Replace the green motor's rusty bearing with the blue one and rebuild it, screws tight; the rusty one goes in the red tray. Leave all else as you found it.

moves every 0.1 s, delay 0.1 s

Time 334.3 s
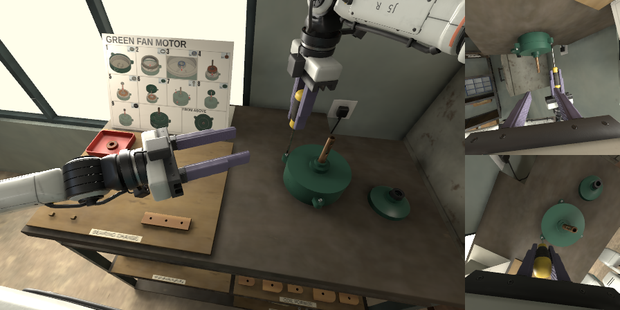C549 R541589355500600499528499404029e572519287 L506576324594506535465500594060e375562270 E512549

R500499500501441500500
R500499500500441500500
R500500500500441500500
R500500500500440500500e500499500
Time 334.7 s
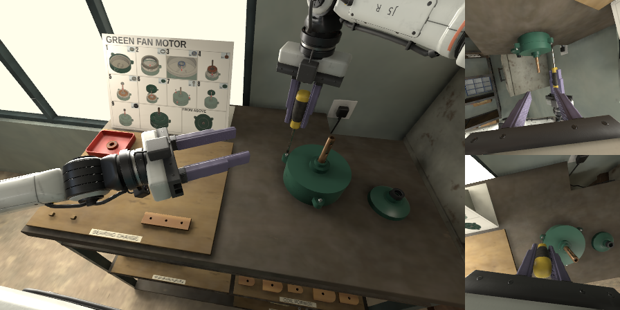C549 R541589355500600500592500461029e573520287 L506576324594506535465500594060e375562270 E512549

R500500500500440500500
R499500500500441500500
R500500500500441500500
R501500500500441500500
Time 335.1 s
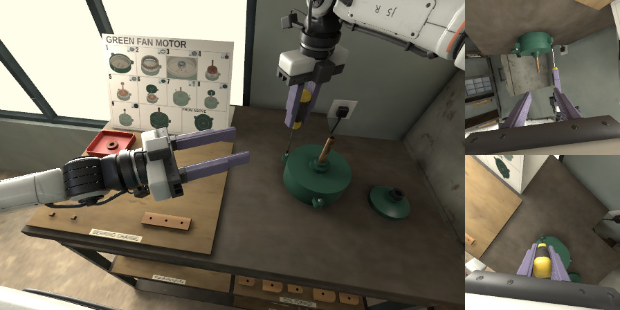C549 R541589355500600500588500548029e573521287 L506576324594506535465500594060e375562270 E512549

R500500500500441500500
R500500500500440500500
R500499500500440500500
R500500500500441500500
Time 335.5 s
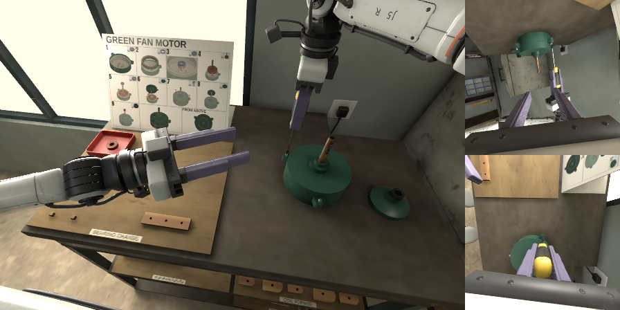C549 R541589355500600501518499598029e574522287 L506576324594506535465500594060e375562269 E512549

R500500500500441500500
R500500500500441500500
R500500500500441499500
R500500500500445499500
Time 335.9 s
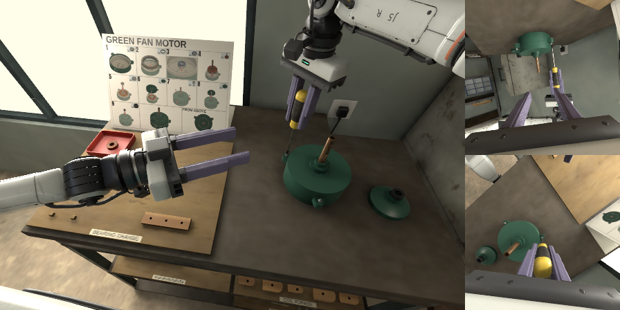C549 R541589355499600501435499576029e575523287 L506576324594506535465500594060e375562269 E512549

R499503500500465500500
R500507500500491500500
R500506500500523500500
R500502500500547500500
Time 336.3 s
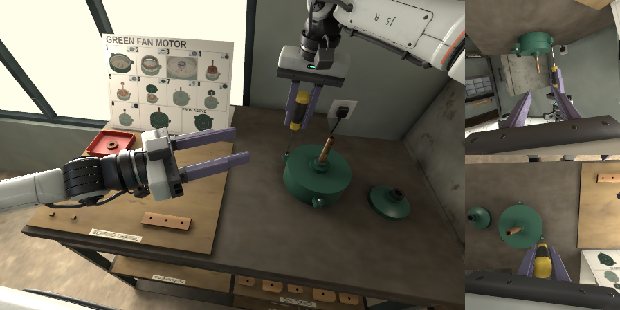C549 R541591355500600501406500534029e574525287 L506576324594506535465500594060e375562270 E512549

R500502500500558500500
R500502500500560500500e498495500
R500502500500559500500
R500502500500559500500
